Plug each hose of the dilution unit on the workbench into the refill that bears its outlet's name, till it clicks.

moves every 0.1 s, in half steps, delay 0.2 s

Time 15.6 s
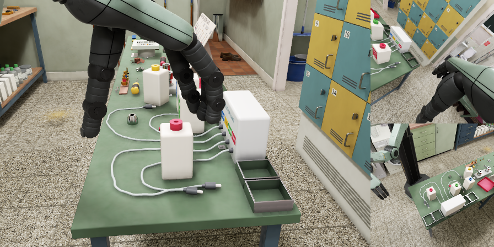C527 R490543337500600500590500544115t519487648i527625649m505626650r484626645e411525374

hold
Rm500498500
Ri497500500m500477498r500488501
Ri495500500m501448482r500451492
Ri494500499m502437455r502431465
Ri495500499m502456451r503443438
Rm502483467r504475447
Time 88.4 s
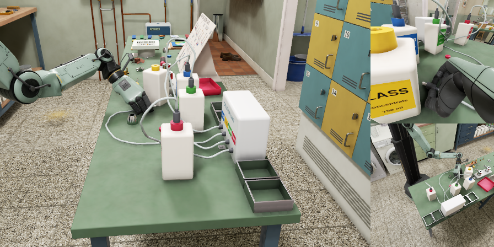C527 R465632539544587524547501412003t522539627i524571629m508552583r487548574e378584477

Rt502513495i502487494m500500496r500501497
Rt502515494i503486493m500500496r500501497
Rm500501497r500501497
R500500500t503516493i503484492
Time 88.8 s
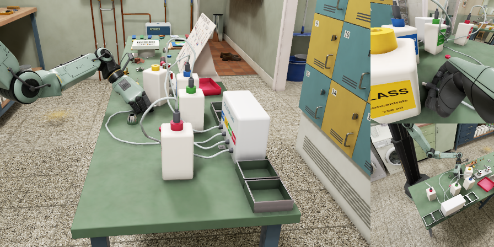C527 R465632539544586524547501412003t522540627i524571630m508553578r487549570e378584477

R499486499m500501499r500501498
R496468496t503514494i502485492r500502499
R492454494496496501500t502510497i502489495m500501499r500502499
R489446494491492502500t502506498i501493497m500501499r500501499
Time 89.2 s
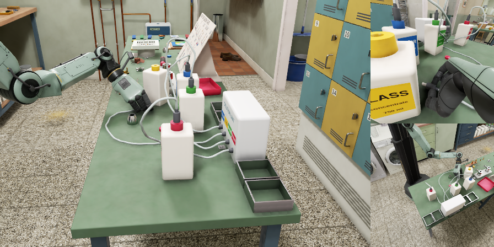C527 R465628539544586524547501412003t522540627i524571630m508554576r486551568e377585476

R485430492486488505500
R484416491480482507500t502509496i502491495
R486416494477478507500t502511495i502489494
R490424498475476508500t502513495i502487493
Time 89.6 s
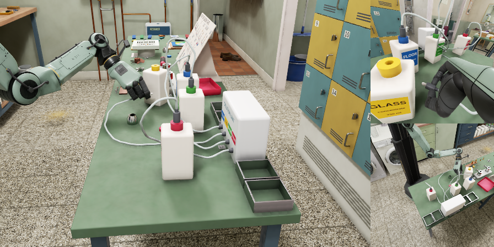C527 R462613537538590519556494417005t522539628i524571631m508555575r486552567e377585476

R497436505473476508500t503515494i503486492m500499501r500500501
R504446510474476507500t503516493i503485491
R506454510474476507500t503517492i503484490
R508456512473476505500t503515494i503485492
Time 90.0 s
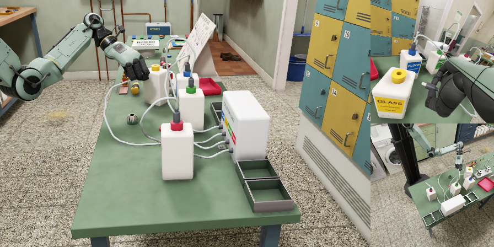C527 R460598537530595507571483432003t522540628i524570630m508554576r486552567e379582481

R508460512473476505500t502510496i501489494m500501499r500500499
R508460512474476507500t503506498i498492496
R509462513474476507500i500492496
R509464513474476507500
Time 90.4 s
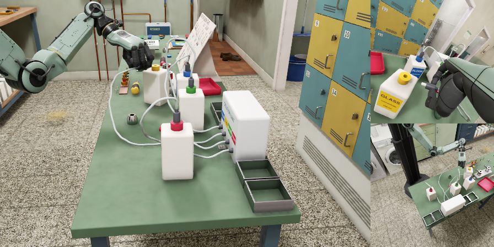C527 R462589539525597493583475451004t522539628i525571630m508555575r486552567e381578486

R509470516474476507500
R509478516474476507500
R512486516476476506500
R513492518476476506500
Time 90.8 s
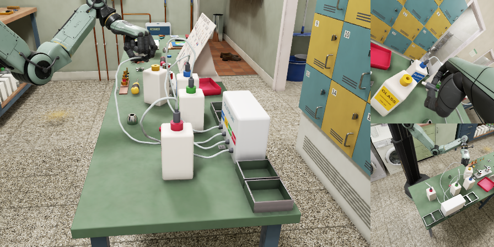C527 R464582542522595477592472473005t524539628i524571630m508555575r486552567e384573491

R513494518473476505500
R512496519473476505500
R512498519474476507500
R513498518474476507500
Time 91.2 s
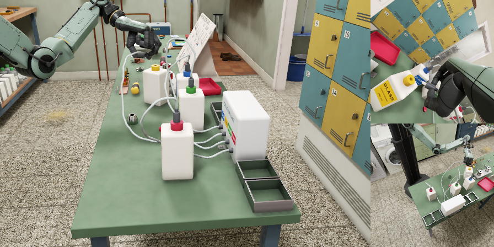C527 R467581545523589462596473496005t524539628i524571630m508555575r486552567e385570495

R513498518476476506500t500508497m500499501r500500501
R510498518476476506500
R510498518474476507500
R510498518474476507500
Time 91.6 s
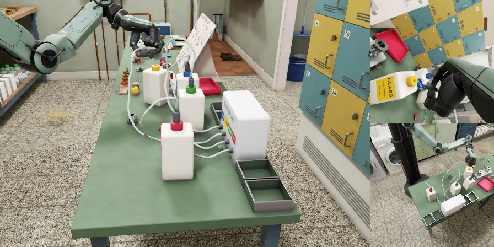C527 R470580548527582449596480519004t523539628i524571630m508554576r486552567e387567498

R513496518476476506500
R512498516476476506500
R509498513478478506500
R508498512480480504500
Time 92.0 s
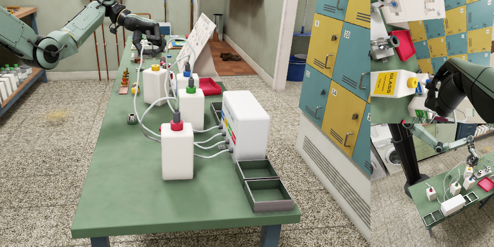C527 R473579552533572439592491539004t523539628i524571630m508554576r486552568e388564500

R506496510484484503500
R504498507489490502500
R503498503496494501500
hold
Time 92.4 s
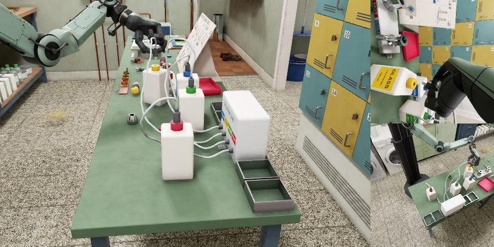C527 R474578554539564434586500550004t523539628i524571630m508554576r486552568e388563501

R500500497500500500500
hold
hold
R499504501495500497500
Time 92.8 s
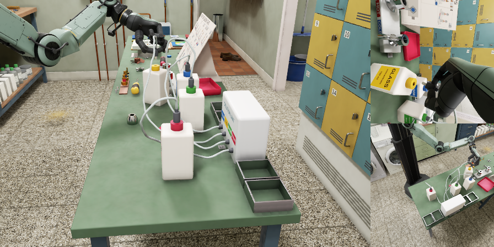C527 R474578554539564434586500551004t523539628i524571630m508554576r486552568e388563501

R499508501489500497500
R499510501486500496500
R499510501486500494500
R499510501486500494500
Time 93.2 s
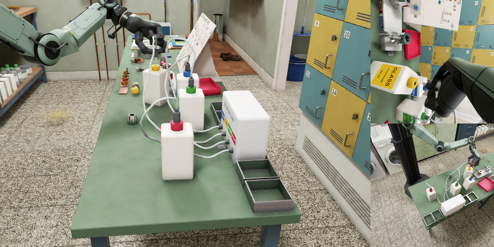C527 R474579554541559430586502551004t523539628i524571630m508554576r486552568e388562502

R499508501485500495500
R499508501485498495500
R499510501486498494500
R500512500488500495500
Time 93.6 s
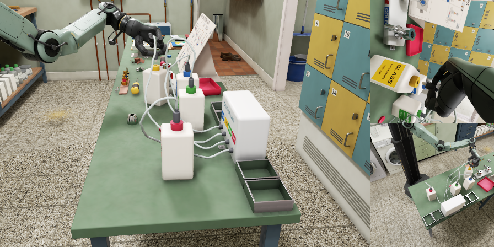C527 R474581554543548424586504551004t523539628i524571630m508554576r486552568e387561504

R500508500489500497500
hold
hold
R499500499500500500500
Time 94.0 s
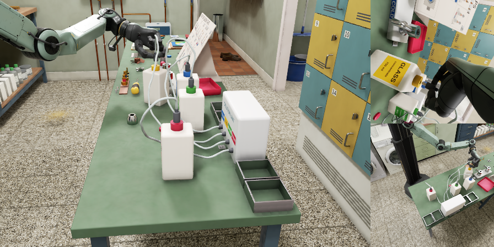C527 R474583554545541421586505551004t523539628i524571630m508554576r486552568e386560505

hold
hold
hold
hold
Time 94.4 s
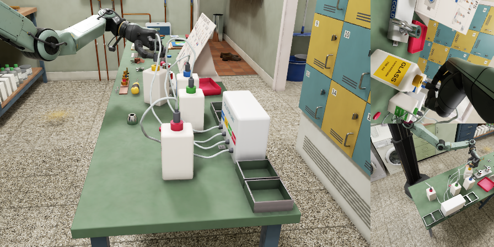C527 R474583554545541421586505551004t523539628i524571630m508554576r486552568e386560505

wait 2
R501504501
R500508503
R500510500
R500508500
R500512500t503509497i502490495
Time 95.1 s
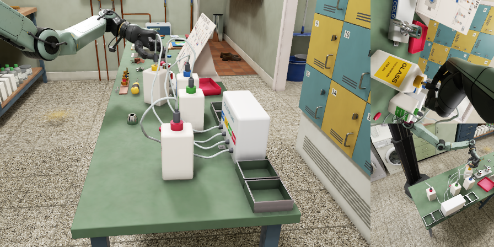C527 R474584554545541420586505551004t523539628i524571630m508554576r486552568e386559506

R500516500t503511496i502489494
Rt503513495i502487492
Rt504514495i503486492
Rt503516493i503484491
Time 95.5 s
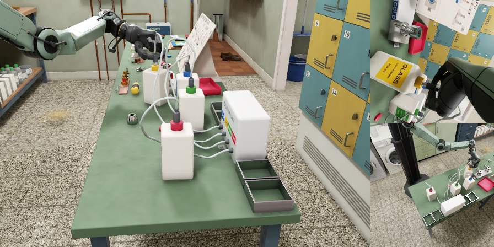C527 R473584555545541421586504551004t522539628i524570630m508554576r486552568e386559506

Rt503517493i503484491
hold
Rt503516493i501483490
R499508499501500499500t504515493i498482488
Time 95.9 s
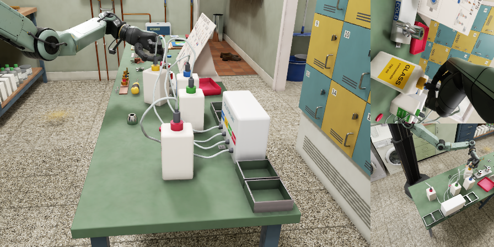C527 R474585554545541421586505551003t523540628i529570631m508554576r486552568e386559506

R496512498502500496500
R496514498502500496500
R497512497502500496500i502483490
R499514496502500496500
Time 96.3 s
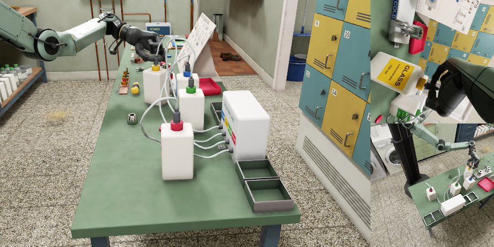C527 R474586554546541421586502551003t522540628i525570630m508554576r486552568e386560505

R500518497502500496500
R497520497502500496500
R497516497500500494500
R496518496500500494500
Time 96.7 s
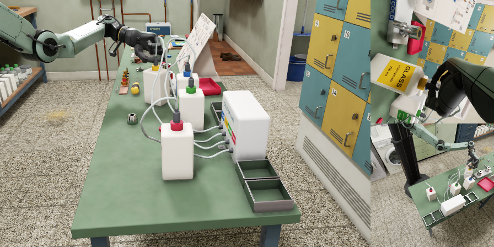C527 R474587554547542422586497550003t522540628i526570630m508554576r486552568e385561504

R495520497502498496500
R496520498t503515493
hold
R496518498496500501500
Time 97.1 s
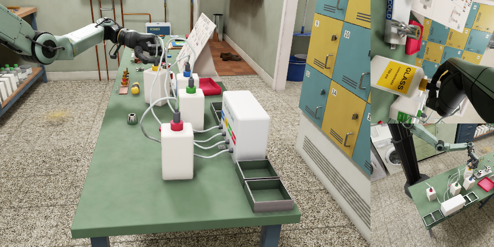C527 R474588554549542424586492550002t521541627i526571630m508554576r486552568e384563503

hold
hold
R498512504494500505500
R500506506492498509500
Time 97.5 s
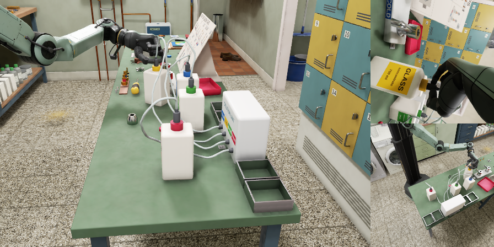C527 R474588553549542423586492550002t519541627i526570630m508554576r486552568e384563503

R500502506492498512500
R501498504492500509500
R500498503494500505500
hold
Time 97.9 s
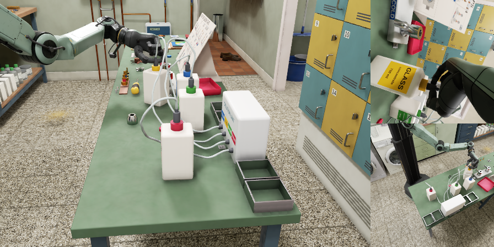C527 R474587554547542422586499551003t521540627i526570630m508554576r486552568e385561504

hold
hold
hold
hold
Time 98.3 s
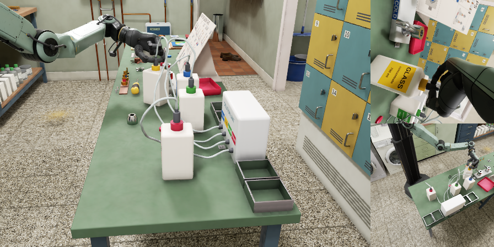C527 R474587554546541421586501551003t521540628i526570630m508554576r486552568e385561505

hold
hold
hold
hold
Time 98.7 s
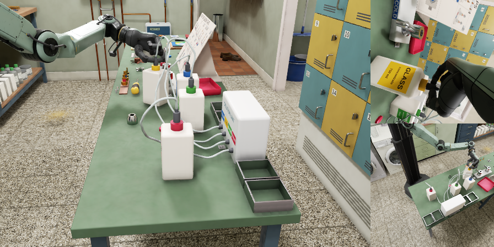C527 R474587554546541421586501551003t521540628i526570630m508554576r486552568e385561505

hold
hold
hold
hold
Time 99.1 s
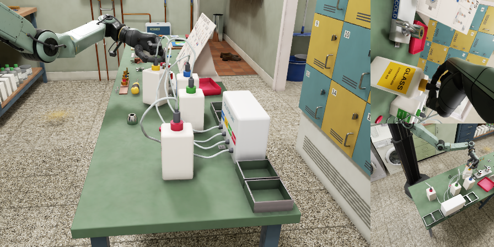C527 R474587554546541421586501551002t521540627i526570630m508554576r486552568e386561505

hold
hold
hold
hold
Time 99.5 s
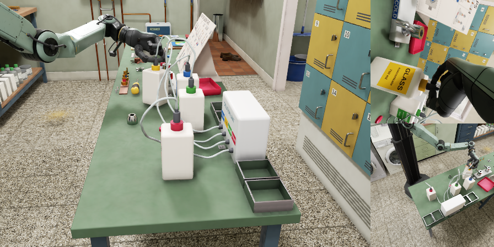C527 R474587554546541421586501551002t521540627i526570630m508554576r486552568e385561505

hold
R500504500t502511495i501489494
R497504497t501503499i500497499
R495502497t500499500i499500500
R491498502i500501500
R485486519t500500499
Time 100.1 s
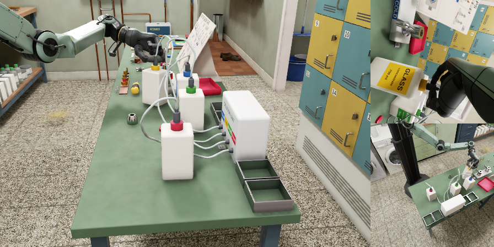C527 R473587553546541421586501551004t520539628i526571631m508554576r486552568e385562504

R478472533t500499500i500501500
R473460542t501497500i500504500m500500501r500500501
R469454543t501493502i498509500m500499506r500498505
R468442542t501490502i497511500m500498509r500499506
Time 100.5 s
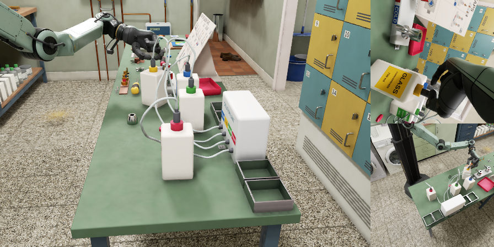C527 R470583558546541421586501551006t520538628i526572631m508554576r486552568e384557509

R470436535t501491501i497510500m500499509r500499506
R476446527t501495500m500500507r500499506
R483462517t501499499r500498505
R493480507r500498504
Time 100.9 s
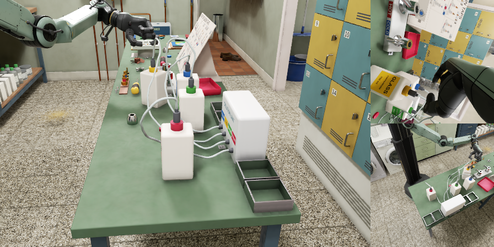C527 R463570567546541421586501551022t521527629i523585631m508552586r487550575e381549515

Rm500500501r500499502
R500500500
hold
R500500500
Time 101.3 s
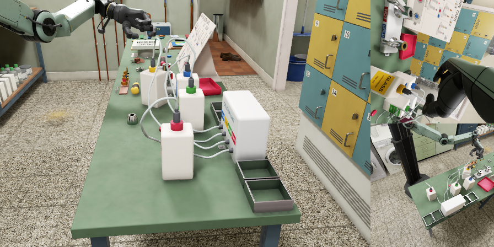C527 R461567569546541421586501551023t522527629i523586631m508552589r487548579e381548516

hold
hold
hold
hold
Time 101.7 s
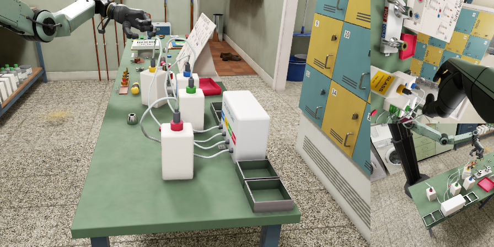C527 R461567569546541421586501551023t522527629i523586631m508552589r487548580e381548516

hold
hold
hold
hold
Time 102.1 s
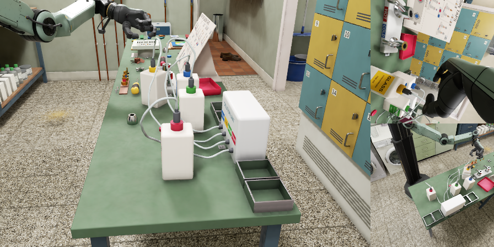C527 R461567569546541421586501551023t522527629i523586631m508552589r487548580e381548516

done
